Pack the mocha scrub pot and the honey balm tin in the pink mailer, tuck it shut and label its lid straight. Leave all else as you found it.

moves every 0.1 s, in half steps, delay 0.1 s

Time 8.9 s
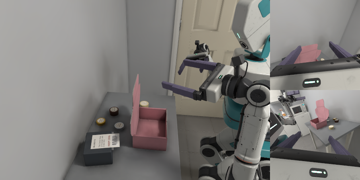C531 R582627514452526416424537554128e658670563 L536574406428511569564473572128e586641347

hold
R500496500 L500496500
R500484500e500484500 L500484500e500484500
R500470500e502468498 L500470500e500470502
R500458500e500458500 L500458500e500458500
R500450500e495454507 L500450500e499448494
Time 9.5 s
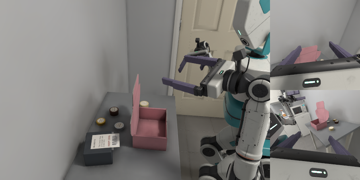C531 R582622514452526416424537554128e658666563 L536569406428511569564473571128e586637347

R500450500e493454507 L500448500e499448494
R500456500e498458502 L500456500e500456498
R500462500e502460498 L500462500e500462502
R500460500e502460498 L500460500e500462502
R500458500e500460498 L500458500e500460500
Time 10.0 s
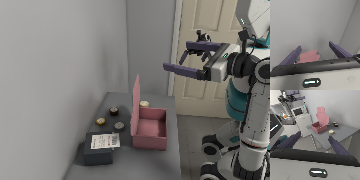C531 R582610514452526416424537554128e657654564 L536556406428511569564473571128e586624346

R500460500e502460498 L500460500e500462500
R500460500e502460500 L500460500e500460500
R500462500e502462498 L500464500e500464502
R500472500e507466491 L500474500e501476508
Re509482493 L500488500e499490508
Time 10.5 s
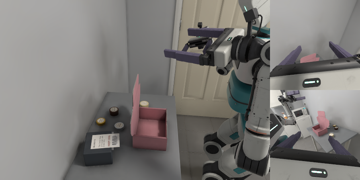C531 R582599514452526416424537554128e657643564 L536546406428511569564473572128e586613346

hold
hold
hold
hold
hold
B502500507
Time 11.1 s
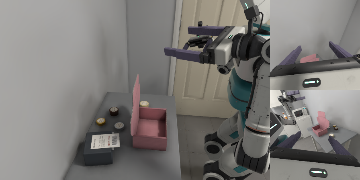C531 R582598514452526416424537554128e658641563 L536545406428511569564473572128e586611347

B505500519
L500500498 B509500534
R498500498 B513501547
L500500498 B516501558
B518501566
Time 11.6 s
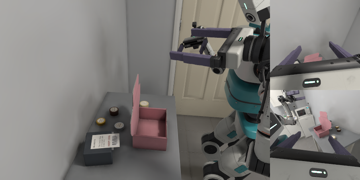C531 R574598508460526412420537547128e645641564 L538545395422511562557473577128e594611342

L500500498 B519501570
B520501571
R500500498 B519501569
B517501564
R502498500 B515501556
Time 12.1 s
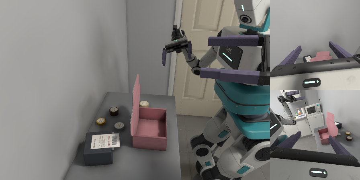C531 R553598487485526405410537524128e607641559 L548545368409511539535473590128e616612332

B512501546
B509501533
R500500502 L500500502 B505500518
hold
R501500504 L499498504
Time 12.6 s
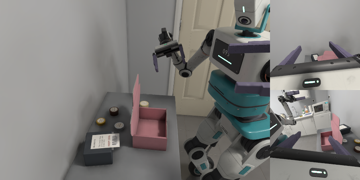C531 R544598471500526403408537510128e586641552 L558545354404511525521473594128e630612328

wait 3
L500500500
hold
hold
R477518505508504501460
R451536513516508502460
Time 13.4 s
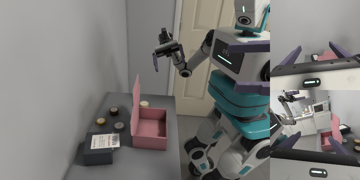C531 R544598472500526403408537510128e587641552 L557545355404511525521473594128e630611328

R430552520522512501460
R415564525529514502500
R408568524533516501461
R408568522533516501500e463474508
R407568514533516503500
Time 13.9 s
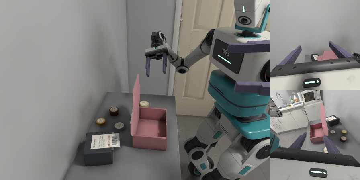C531 R522614478488550414410531530070e578633557 L557545355404511525521473594128e630611328

R405566502533518503500
R407564489531518504500
R410564481531516504500e446482464
R411560471531516502500e444484450
R412558465529516502500e443482444
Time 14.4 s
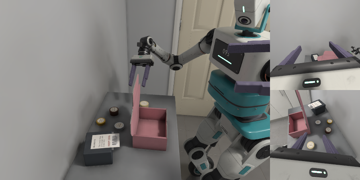C531 R500631477477570432414518548070e567628553 L557545355404511525521473594128e630611328

R414556462529516504500e447480439
R418554466529516504500e450480435
R433542471523512503500
R452530477517508504500
R476514487508506503500
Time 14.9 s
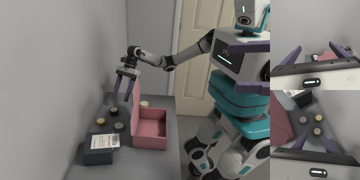C531 R476647468469585458421502562070e552622535 L557545354404511525521473594128e630611328

R493504493
R500500498
hold
hold
hold
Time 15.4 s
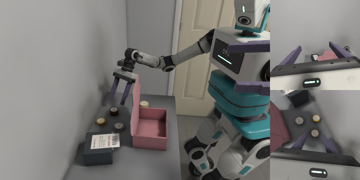C531 R475648467467586460423500563070e552622534 L557545355404511525521473594128e630611328

R495516493
R488532486
R485544480
R485546480
R487540484
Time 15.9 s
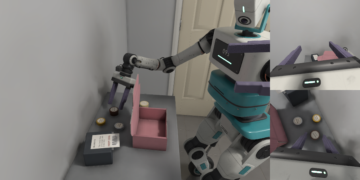C531 R472655464468586460423500563070e552623531 L557545355404511525521473594128e630611328

R490530487500500500472
R493518493
hold
hold
hold
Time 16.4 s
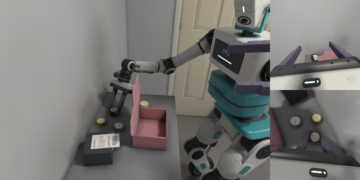C531 R470661461468586460423500563050e552624529 L557545355404511525521473594128e630611328

R500500500
R500500500500500500492
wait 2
R505474503
R512448510
R531442532500502500500e509500531
R554448553e524512551
R575458556500502500500
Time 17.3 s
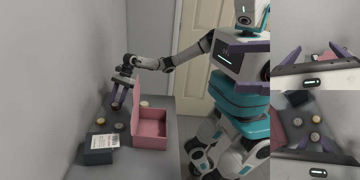C531 R475651466467586461423500564049e554624535 L557545354404511525521473594128e630611328

R588466548500504498500
R597472528500504498500
R601474511
R602476495502502498500e527516516
R601476483500504498500e514506512
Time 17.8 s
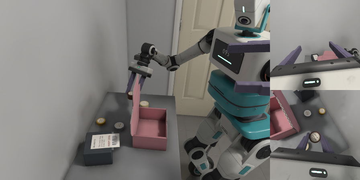C531 R497642475465585461425499566049e562627547 L557545355404511525521473594128e630611328

R591478458500504498500e489484510
R573482435500504498500e463466493
R544488413500504498500e447466459
R515494399500504498500e442468436
R496498393e449476417
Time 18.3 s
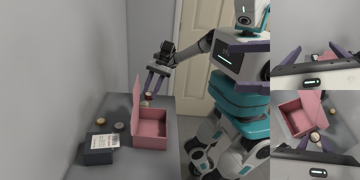C531 R518637461464586463428499570049e557623545 L557545355404511525521473594128e630611328

R488498395498502498500e457476415
R484500393498504500500e461472417
R482500393
R482500393498502500500
R483498397498504500500
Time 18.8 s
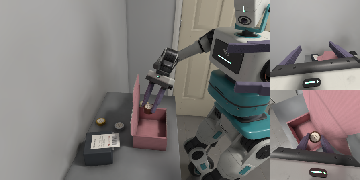C531 R515637432463586465431500572049e545615521 L557545355404511525521473594128e630611328

R488498417
R491500443
R496500470
R499500490
hold
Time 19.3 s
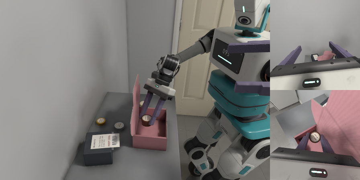C531 R512637413463586465432500573049e544611504 L557545355404511525521473594128e630611328

hold
R500522500
R500544500
R500562500
R500568500
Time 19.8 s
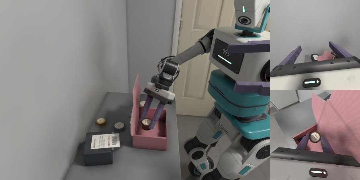C531 R512643413463586465432500573049e545614505 L557545355404511525521473594128e630611328

R500564500
R500552500
R500540500
R500532500500500500512
R500520500
